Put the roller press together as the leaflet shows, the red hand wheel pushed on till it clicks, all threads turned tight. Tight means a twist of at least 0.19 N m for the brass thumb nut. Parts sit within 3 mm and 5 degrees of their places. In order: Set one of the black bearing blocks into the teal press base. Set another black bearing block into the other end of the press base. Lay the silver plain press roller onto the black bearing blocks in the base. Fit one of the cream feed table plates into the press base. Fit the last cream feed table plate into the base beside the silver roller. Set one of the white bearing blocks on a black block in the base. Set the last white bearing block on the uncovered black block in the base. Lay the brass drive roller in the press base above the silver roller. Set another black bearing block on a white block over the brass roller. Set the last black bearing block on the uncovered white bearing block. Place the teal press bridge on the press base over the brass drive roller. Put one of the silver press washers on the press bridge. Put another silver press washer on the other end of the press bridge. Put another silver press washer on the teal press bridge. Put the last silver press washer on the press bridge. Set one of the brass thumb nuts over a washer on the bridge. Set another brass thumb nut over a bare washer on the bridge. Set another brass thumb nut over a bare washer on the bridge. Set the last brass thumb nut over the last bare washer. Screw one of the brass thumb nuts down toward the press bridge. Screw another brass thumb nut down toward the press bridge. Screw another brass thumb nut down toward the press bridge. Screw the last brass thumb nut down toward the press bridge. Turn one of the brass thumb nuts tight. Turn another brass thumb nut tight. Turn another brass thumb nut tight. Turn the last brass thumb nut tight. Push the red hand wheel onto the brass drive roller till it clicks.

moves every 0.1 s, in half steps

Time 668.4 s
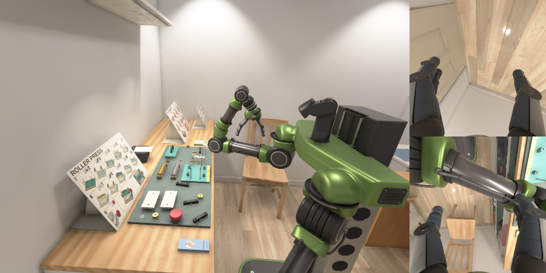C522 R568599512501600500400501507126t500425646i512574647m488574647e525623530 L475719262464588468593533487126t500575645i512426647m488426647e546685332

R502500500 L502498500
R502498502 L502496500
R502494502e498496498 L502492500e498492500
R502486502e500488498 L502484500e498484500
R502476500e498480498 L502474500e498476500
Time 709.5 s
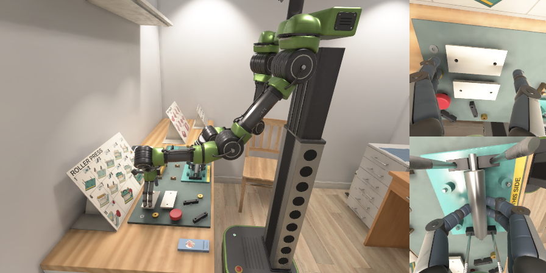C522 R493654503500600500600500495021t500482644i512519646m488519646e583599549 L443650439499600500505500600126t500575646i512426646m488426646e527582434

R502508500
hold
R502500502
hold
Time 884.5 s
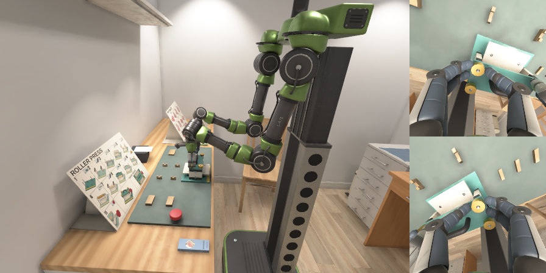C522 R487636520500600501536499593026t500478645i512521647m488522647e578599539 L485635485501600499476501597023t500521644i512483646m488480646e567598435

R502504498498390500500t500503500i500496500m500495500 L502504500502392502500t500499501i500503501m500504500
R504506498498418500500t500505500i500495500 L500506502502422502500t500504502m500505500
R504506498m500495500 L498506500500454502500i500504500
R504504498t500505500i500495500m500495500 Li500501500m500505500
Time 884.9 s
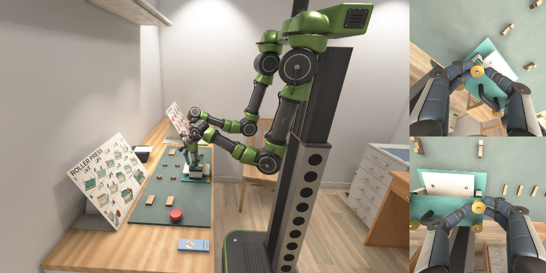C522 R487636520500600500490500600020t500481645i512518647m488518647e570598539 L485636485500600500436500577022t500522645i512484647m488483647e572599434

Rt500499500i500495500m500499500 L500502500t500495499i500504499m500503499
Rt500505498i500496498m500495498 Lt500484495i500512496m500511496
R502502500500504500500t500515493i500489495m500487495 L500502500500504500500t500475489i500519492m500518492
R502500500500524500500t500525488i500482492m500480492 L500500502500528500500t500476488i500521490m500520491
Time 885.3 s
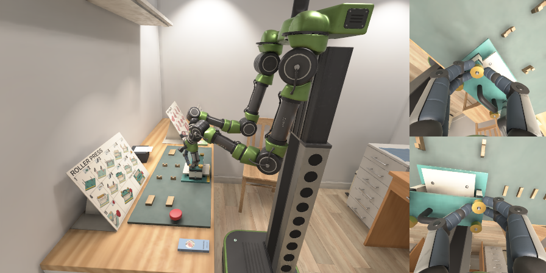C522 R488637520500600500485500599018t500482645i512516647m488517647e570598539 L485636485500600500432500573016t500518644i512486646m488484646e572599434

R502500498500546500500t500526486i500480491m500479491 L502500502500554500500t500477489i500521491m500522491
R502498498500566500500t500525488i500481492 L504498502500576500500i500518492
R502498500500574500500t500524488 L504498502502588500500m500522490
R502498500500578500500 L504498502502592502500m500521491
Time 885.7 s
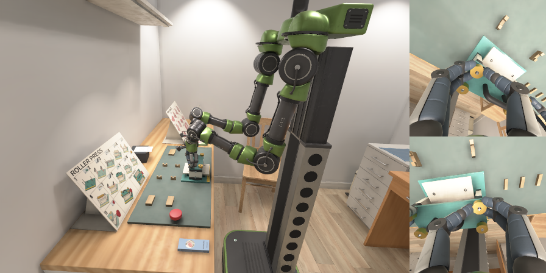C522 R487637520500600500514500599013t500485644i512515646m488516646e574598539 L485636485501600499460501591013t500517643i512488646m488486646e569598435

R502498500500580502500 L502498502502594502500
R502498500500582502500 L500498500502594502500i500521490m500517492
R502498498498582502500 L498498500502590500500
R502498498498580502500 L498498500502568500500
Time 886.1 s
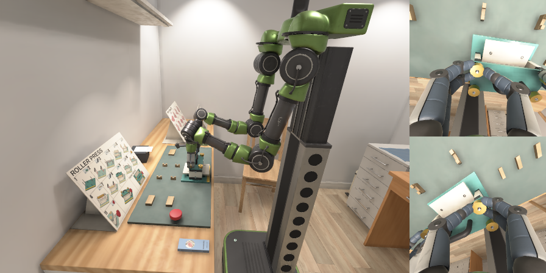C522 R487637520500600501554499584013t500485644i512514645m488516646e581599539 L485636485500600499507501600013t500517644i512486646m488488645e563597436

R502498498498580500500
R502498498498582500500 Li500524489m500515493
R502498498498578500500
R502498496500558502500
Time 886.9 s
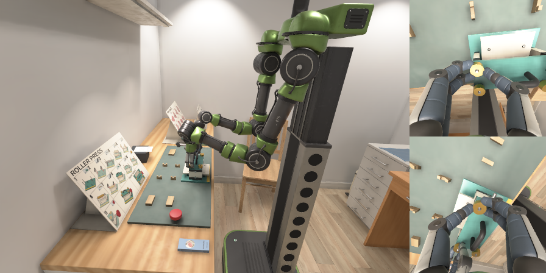C522 R487637520500600501590500543013t500485644i512514645m488516646e586599540 L486637485500600500524500597013t500517643i512484647m488490645e560597437

hold
R504496496t500517493i500487495m500484494 Lt500483493i500520492m500510496
Rt500506498i500496499m500494499 L496496502t500494498i500507498m500503499
Rt500499500i500501500m500501500 Lt500501500i500499500m500499500
R504494494t500498500i500502500m500502500 L496494500t500502500i500498500m500498500
R504486494t500497500i500503500m500503500 L494486500t500503500i500498500m500497500
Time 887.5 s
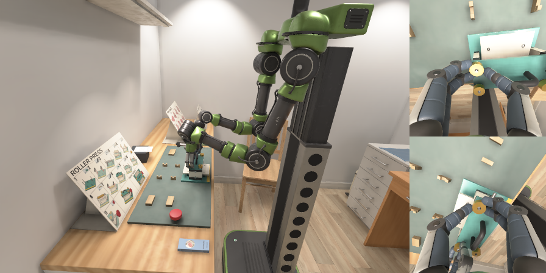C522 R487637520499600500591500542018t500482645i512516646m488518647e586599540 L486636485500600500524500597017t500519644i512481647m488488646e560597437

R502478496t500497500i500504500m500504500 L494476500t500504500i500497500m500496500
R502470496t500493500i500508500m500506500 L494468500t500508501i500492499m500488500
R500468498i500508500 L498468500t500506501i500494499m500488500
R502478500t500495501i500506500 L502478500t500503501
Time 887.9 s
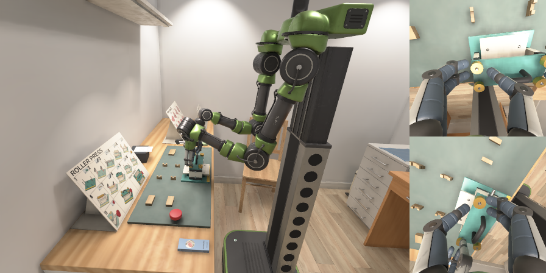C522 R487633520500600500591500542031t500476645i512524646m488524647e586599539 L485632486500600500524500597033t500526645i512475646m488476646e559596438

Ri500502500 Lt500501501i500499500m500496501
R504494500m500501500 L502492500m500500501
Rt500499500
Lm500501500
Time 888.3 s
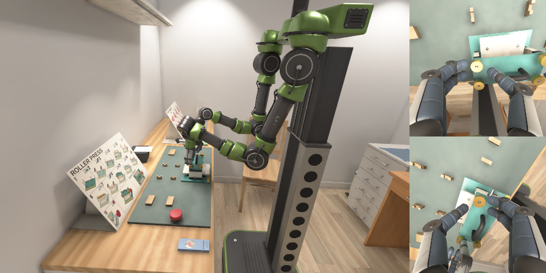C522 R487632520500600500591500542034t500474645i512525646m488525647e585599539 L485631486500600500524500597034t500526645i512475646m488475647e559596438

hold
R502498500500498500500t500502500i500497500m500498500 L504498498500498500500t500498500i500503500m500503500
R508490500500484500500t500505499i500497499m500496499 L510490498500482500500t500495499i500504499m500504499
R516482500500464500500t500502500i500498500m500498500 L520482497500462500500t500498500i500502500m500502500
R526478499500438500500t500506498i500496499m500494498 L532478497500436500500t500494498i500504499m500505499
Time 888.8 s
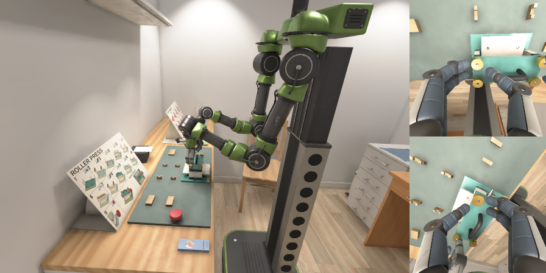C522 R488630520500600500586500551029t500477645i512523646m488522646e585599539 L486630485500600500513500599028t500523645i512478646m488477646e561597437

R532480499500420500500t500499501i500500501m500500501 L542478499500418500500t500501500i500500501m500500501
R536482499500406500500 L548484499500406500500
R538484497500400500500m500502501 L548492499500402500500m500498500
R538490497500398500500 L548506497500400500500t500501501
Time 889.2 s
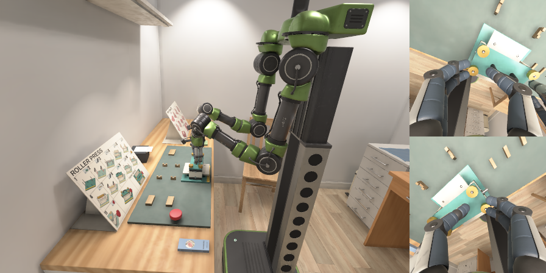C522 R493628520500600501557500582029t500477646i512523647m488522647e585599539 L492628485501600499471501596029t500523645i512478647m488478647e571599434

R538496497500398500500 L544520497502406502500
R536510499500398498500 L532538497502430502500
R536524499500404498500 L520550499
R528542499500426498500 L510544500500482502500
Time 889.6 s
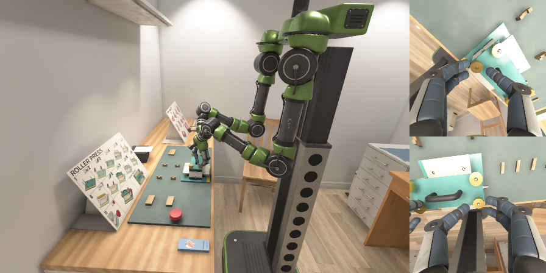C522 R499630519500600501500499600029t500476646i512523647m488522647e582599539 L498633485500600500434500575029t500524646i512478647m488477646e581599429

R518554499498452498500 Lt500496500i500505500m500503500
R510544498 L502514498t500495500i500506500m500510500
Rt500505500i500495500m500495500 L502508498t500495500
R506512500t500506500m500494500 Lt500495500i500506500m500504500
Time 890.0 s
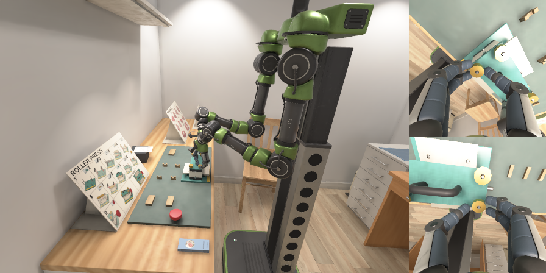C522 R501636519500600500485500599026t500478646i512521647m488520647e582599539 L498636484500600500432500574019t500519646i512483647m488484647e582599428

R506508500i500494500 Lt500499500i500501500
Rt500506500i500494500m500494500 Lt500490496i500508497m500507497
Rt500505499i500496499m500496499 L500502500500504500500t500482491i500513494m500514494
Rt500514494i500489496m500489496 L500502500500524500500t500481491i500514494m500515494
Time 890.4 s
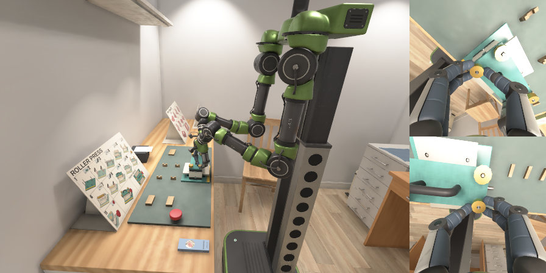C522 R501637519500600500485500599017t500483646i512518647m488515647e582599539 L498637485500600500433500574015t500517644i512485646m488485646e582599428

R502500500500504500500t500523488i500481492m500483492 L502500500500548500500
R502500500500528500500t500524487i500481491m500483492 L502498498500566500500t500483493i500513495
R500500500500556500500t500517492i500485494m500488495 L502498500500574500500t500481492i500515494m500516494
R500498500500578500500t500517492i500484494m500488495 L502498500500578500500t500478490i500517493m500518493
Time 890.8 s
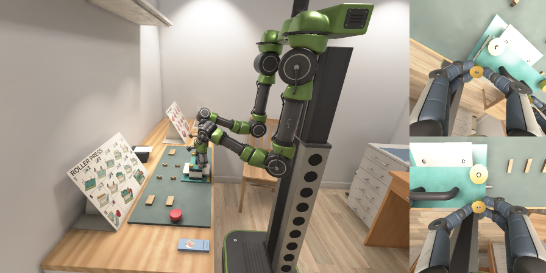C522 R501637519501600500502500600014t500484645i512517646m488514646e584599539 L498637485500600499461500592014t500516644i512486646m488485646e580599430

R500498498500588502500t500520490i500482493m500486494 L502498500500580500500t500476488i500519492m500520492
R500498498500592502500t500523488i500481492m500484493 L502498500502582500500
R500498500500594502500t500524487i500480491m500483492 L502498500502582500500t500478490i500516493m500517493
R500498500500594502500t500524488 L502498500502580500500t500477489i500517493m500518492
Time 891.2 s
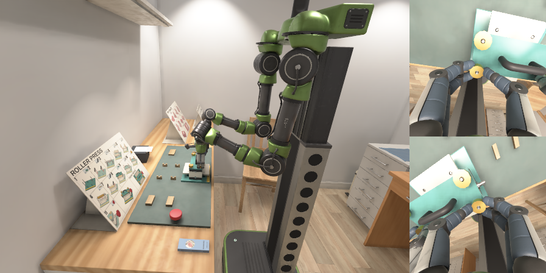C522 R501637519501600500548499588014t500484644i512517646m488513645e592599540 L498637485500600500503500600013t500516644i512486646m488486646e575599432

R500498500500594502500m500483493 L502498500500580500500t500476488i500518492m500519492
R500496500500594502500m500484493 L502498500500580500500
R498496500498588502500 L504498500500576500500
R500496500498566502500 L502498500500556500500
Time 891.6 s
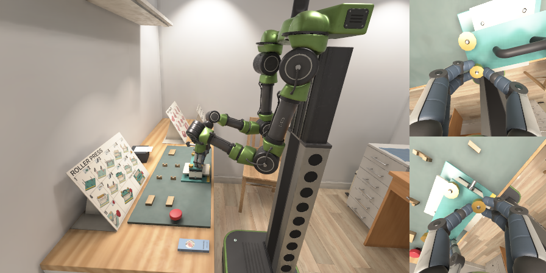C522 R500637519501600500581499559014t500484644i512517646m488513645e598598541 L498637485500600500539500592013t500516644i512486646m488486646e569598434

hold
L502498500
hold
Rt500522489i500481492m500486494
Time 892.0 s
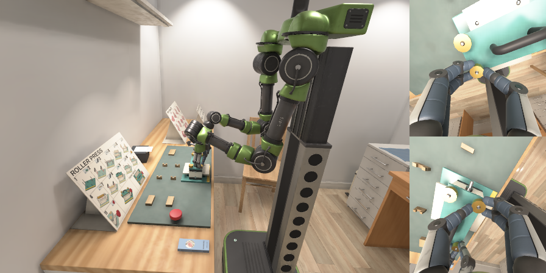C522 R500637519500600500589500545014t500484644i512517646m488513645e599598542 L498637485500600500552501586013t500516644i512486646m488486646e567598435

Rt500523489i500480492m500485494
Rt500522489i500481492m500486494
Rt500516493i500485494m500490496
Rt500512495i500489496m500492497 Lt500482492i500514495m500515494
R502496504t500504499i500496499m500497499 L502496498t500494497i500505498m500505498
R502494504t500499500i500501500m500501500 L504494498t500501500i500499500m500499500
R502492504t500498500i500502500m500502500 L504492498t500502500i500498500m500498500
R502488504500494500500t500498500i500503500m500503500 L504490498500496500500t500503500i500497500m500497500
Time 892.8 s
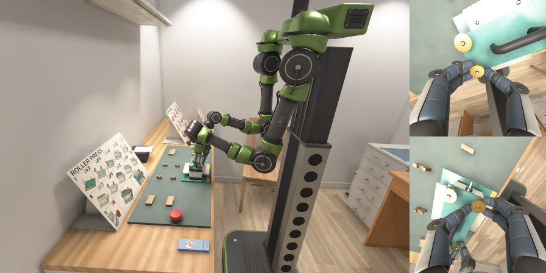C522 R500637519500600500589500545019t500481645i512518646m488516646e599598542 L498636485500600500552500586018t500519644i512484646m488484646e567598435

R502490502500466500500t500498500i500503500m500503500 L504490498500466500500t500503500i500497500m500496500
R502492500502432500500 L502492498500430500500
R502496500500404500500t500499499 L502496500500402500500t500501500i500498499
R502498498500390502500 L502498500502388500500i500497500m500498500
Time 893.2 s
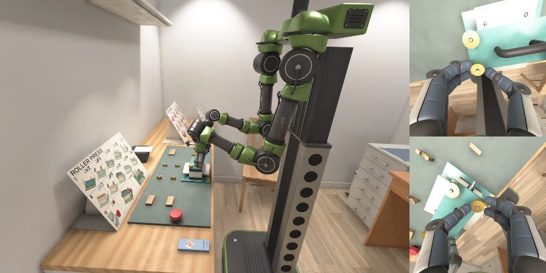C522 R501635520501600501574499567024t500479645i512521646m488518646e597598541 L498635484500600499526501597023t500521645i512481646m488481646e571598434

R502498498498386500500 L502498500502384500500t500501500m500498500
R500498498498384502500 L502500500502382502500m500498500
R500500500498384500500 L500502500502382502500t500502500i500498500m500498500
R502504500500390500500t500501501i500496500m500497500 L500504502502386502500t500498501i500504500m500503500
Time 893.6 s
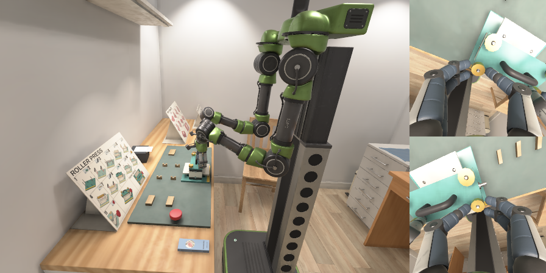C522 R501636519500600501521499598024t500479644i512521646m488518646e588599540 L498635484501600499464501593027t500522645i512479646m488479646e579599430

R504506498500418500500t500508501m500496500 L498504500502416502500t500491501
R504506498i500495500 L498506500
R504504498t500498500i500495500m500496500 L498504500500480502500t500502500i500504500m500504500
Ri500495500m500501500 L502504498i500504500m500504500
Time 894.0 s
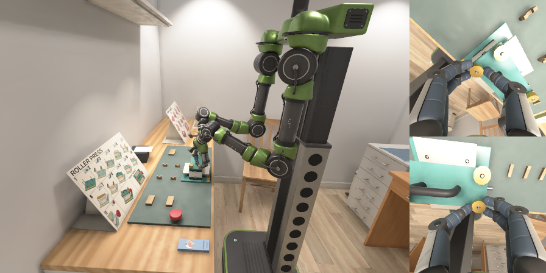C522 R501636519500600500487500599018t500482646i512518647m488516646e583599539 L498636485500600500434500575019t500518646i512483646m488481646e582599428

Rt500506498i500497499m500497499 Li500504500m500499500
R502502498500504500500t500518494i500489496m500489496 L502500500500504500500t500492498i500502499m500502499
R502502498500528500500t500527488i500482492m500482492 L502500500500528500500t500481494i500508496m500509496
R502500498500554500500t500527486i500479490m500480491 L502498500500554500500t500473489i500515493m500517493
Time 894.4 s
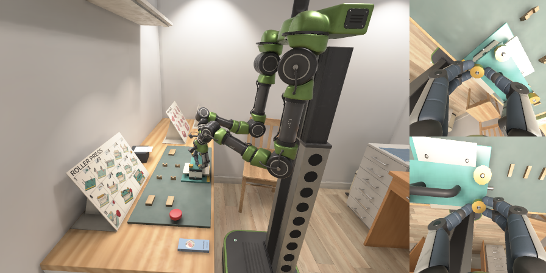C522 R501637519500600500489500599014t500484645i512516646m488514646e583599539 L498637484500600500435500576017t500518645i512485646m488483646e582599428

R502500500500576500500t500525487 L502498502500576500500t500479491i500514494m500515495
R502500500498588500500 L504498502500588500500t500479490i500515494m500515494
R502498500498592500500i500480491 L504498502502594500500t500477489i500516493m500517493
R502498500498594502500m500482492 L506498500502596500500t500475487i500518492m500519492
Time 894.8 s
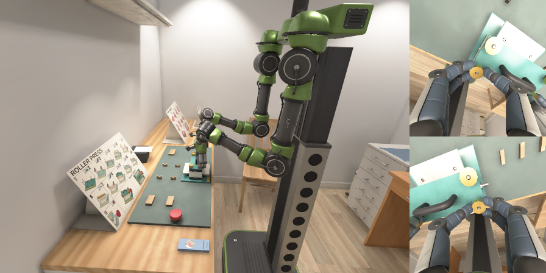C522 R501637519501600500531499595013t500484644i512515646m488513645e590599540 L498637485500600499472501596014t500516645i512486645m488484646e578599430

R502498500500594502500 L506498500502596500500
R502498500500594502500 L506498500500596500500
R502498500500594502500 L508498500500596500500i500516493m500519492
R502498500498590502500 L508498498500590500500
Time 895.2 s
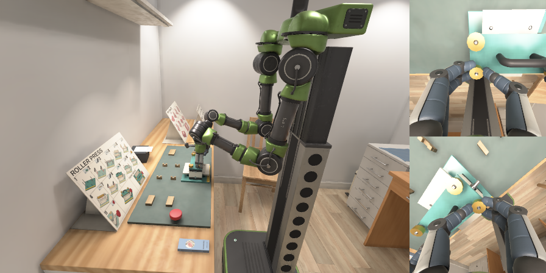C522 R500637519501600501573499569013t500484644i512515646m488513645e597598541 L497637485499600499521501598013t500516644i512488645m488483645e571599433

R502498500498566502500 L508496498502568498500
R502498500500540502500
R502498500500518502500
hold
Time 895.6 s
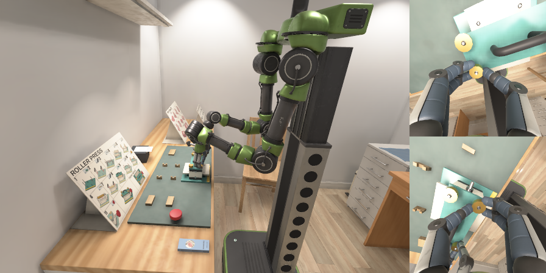C522 R500637519500600500589500546013t500484644i512515646m488513645e599598542 L498637485500600500548500588013t500515644i512486645m488485645e567598435

L502498498500504500500
hold
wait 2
Rt500519491i500485494m500486494 L504496496t500481492i500514495m500514495
R504496502t500507498i500495499m500495499 L504494496t500493498i500505499m500505499
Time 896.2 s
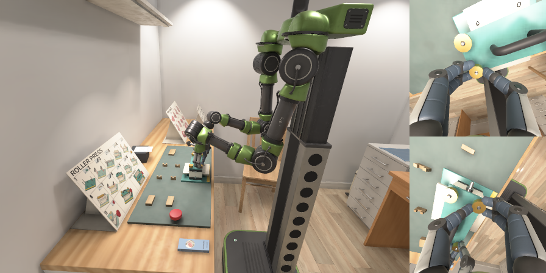C522 R500637519500600500589500545013t500484644i512515646m488514645e599598542 L498637485500600500549500587013t500515644i512486645m488485645e567598435

R504492502t500499500i500501500m500501500 L504490496t500501500i500499500m500499500
R504490502500496500500t500498500i500502500m500502500 L504488496500494500500t500502500i500498500m500498500
R504490502500468500500t500498500i500503500m500503500 L504488496500466500500t500503499i500497499m500496499
R502490500500436500500t500498500i500504500m500503500 L504492498500432500500i500497499
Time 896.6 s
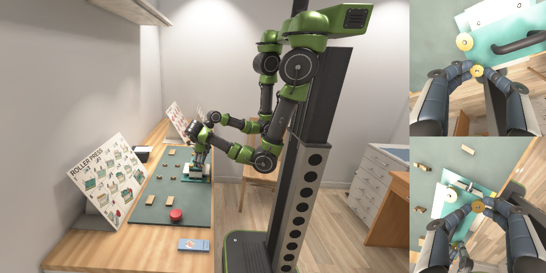C522 R500636520500600500588500548019t500481645i512517646m488516646e599598542 L498635485500600500545500589019t500519645i512483646m488483646e568598435

R502494500500410500500t500498499m500503500 L502496498500404500500t500501499m500498500
R502496498500398500500 L502498500500392500500t500501500
R502498498500394500500 L500498500500386500500
R500498498498392502500 L500498500500384502500
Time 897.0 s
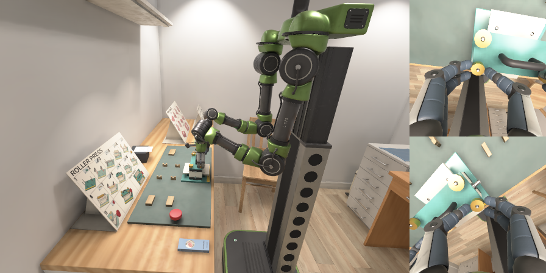C522 R501635519501600501559499580024t500478644i512520646m488519646e594599540 L498635484501600499501501600023t500521644i512482645m488481646e575599432

R500502500498390500500m500502500 L500502500500384502500
R500504500498396500500t500501501i500497500m500497500 L500504502502390502500t500503501i500501501m500502501
R502506498500424500500t500508502i500496501m500496501 L500506502502420502500i500502501m500503501
R504506496500456500500t500508501 L498506500502454502500
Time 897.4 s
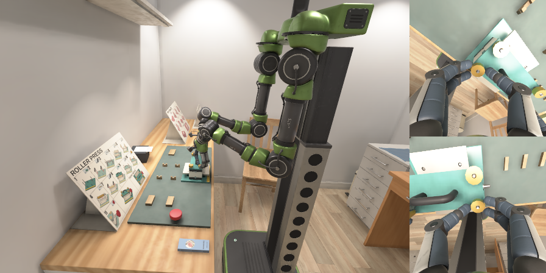C522 R501636519500600500506500600023t500479645i512519646m488519646e585599539 L498636484501600499443501582024t500522645i512482646m488481646e581599429

Rt500498500i500496500m500496500 Li500503501m500504501
Rt500502499i500498499m500498499 Li500504500m500502500
Rt500511495i500491496m500491496 L502502500i500504500m500500499
R502502500500504500500t500522491i500484494m500484494 L502500500500502502500t500494499i500503499m500506498
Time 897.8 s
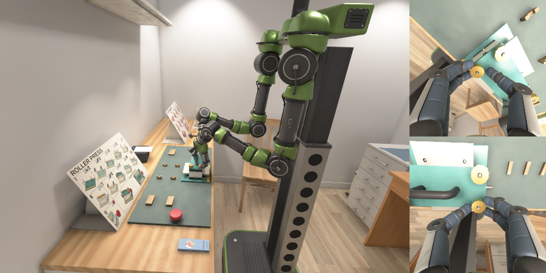C522 R501637519500600500493500600018t500482645i512517646m488516646e584599539 L498636484500600500433500574023t500524645i512485647m488483647e582599428

R502500498500526500500t500528486i500478491m500479491 L502500500500522500500t500485495i500510496m500513495
R502500500500552500500t500526487 L502500500500546500500t500476490i500517492m500520492
R500498500498574500500i500478491m500483492 L500500502500566500500t500477489i500518491m500521491
R498498500498584500500m500484493 L502498502500576500500t500477489i500519492m500521491
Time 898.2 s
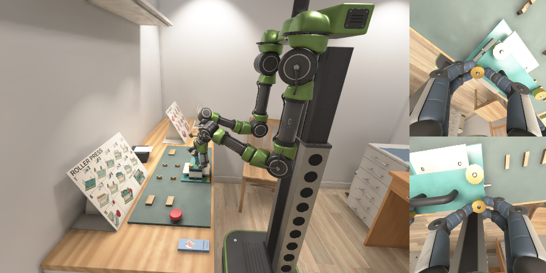C522 R501637519501600501514499599013t500484644i512517646m488512645e587599540 L498637484500600500447501585015t500518644i512488645m488486646e581599429

R500498500498588500500 L502498504500580500500i500517492
R500498500500588502500 L504498502502580500500i500516493
R502498500500588502500m500482492 L502498502502580502500i500517493
R504498498500584502500i500482492 L500498502502580502500
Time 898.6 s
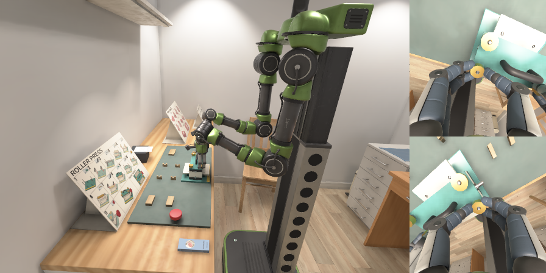C522 R500637519501600500552499586013t500484644i512514646m488514646e594599540 L498637485501600499481501598013t500517643i512487645m488488645e577599431

R504498498498564502500 L500498502502582502500i500520491m500517492
L500498502502582500500
Rm500480491 L500498502502582500500
L500498502500578500500
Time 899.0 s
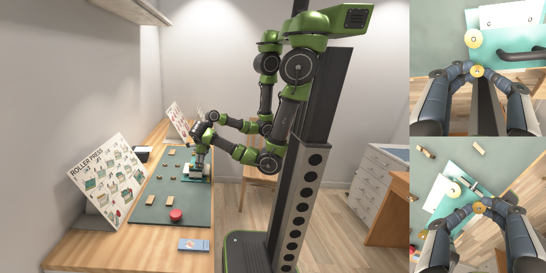C522 R500637519500600500576500565013t500484644i512514646m488515646e597598541 L499637485500600500529500596013t500517643i512485646m488489645e571598434

L498496502500558500500i500522490m500515493
Lt500479491i500524489m500513494
L494496504502516500500i500526489m500511495
hold
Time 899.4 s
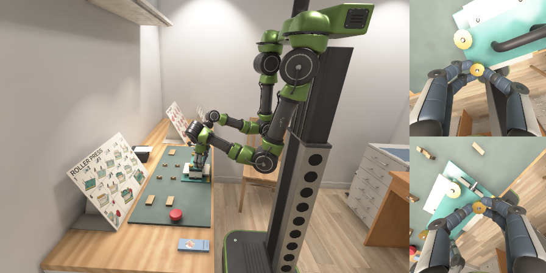C522 R500637519500600500577500564013t500484644i512514646m488515646e598598541 L499637484500600499550501586011t500516643i512484646m488493644e567598435

hold
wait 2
Rt500513495i500491497m500489496 L496496504t500490496i500514495m500505498
R506494498t500499500i500499500m500499500 L496494502t500500499i500501500m500501500
R506494498500502498500t500498500i500501500m500501500 L496490502t500501500i500499500m500499500
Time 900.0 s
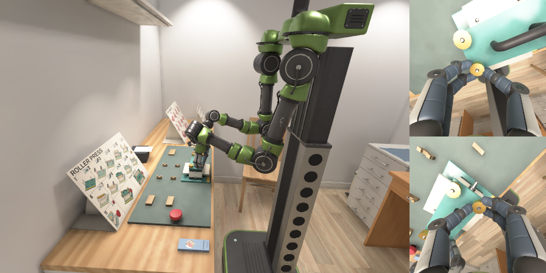C522 R500636519500600500577500564016t500483645i512515646m488516647e598598541 L499637484500600500552500585013t500517643i512482647m488492645e567598435

R504492498t500498500i500503500m500502500 L496488502500496500500t500503500i500498500m500497500
R504478496t500498500i500504500m500503500 L496488502500466500500t500503500i500497499m500496499
R502460498500496500500t500496500i500506500m500506500 L496488502500434502500
R492444498500476500500t500495500i500505499 L496492502500406502500i500498500m500498499
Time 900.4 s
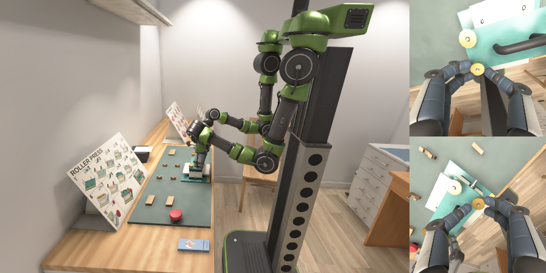C522 R500634519500600500577500564022t500480645i512519647m488519647e597598541 L499636484500600500540500591019t500520643i512480646m488488645e569598434

R480438501500450500500t500497501i500504500 L498494502500392502500t500499500
R468450503500426500500i500502500 L500496500500388500500
R462466503500410500500 L500498500500388500500t500498500
R458484503500402500500 L500502500502388502500t500498500m500502499
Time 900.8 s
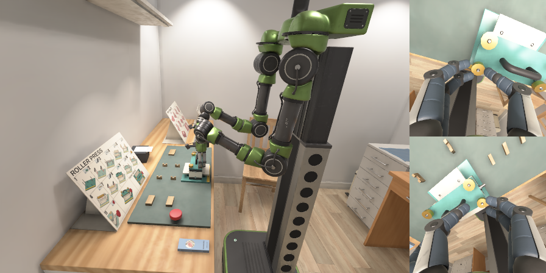C522 R496626519500600500547500588029t500477646i512522646m488522647e586599540 L498635484501600499476501597020t500520643i512478647m488486645e577599431

R456496503500398500500 L500504500502392502500t500505502i500504500m500496501
R458516503500402500500t500499500 L500508500502420502500i500505500
R462534501500410500500 L498508500i500505500m500497502
R474552501498434500500 L498506500i500505500m500498501
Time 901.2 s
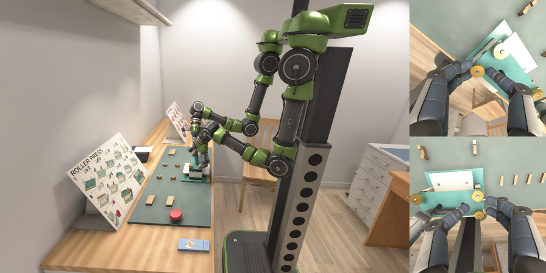C522 R489629520500600501497499600029t500476646i512522646m488522647e572598539 L498636484501600500439500579025t500524645i512483647m488482646e582599429

R486560500 L500502500500494502500i500505500
R496548500 Lt500495499i500503499m500504499
R500528500500494500500t500505500i500496500m500496500 L504498500500504502500t500485495i500510496m500512496
R502514500t500506500i500490500m500495500 L504498500500522500500t500476490i500517492m500519492
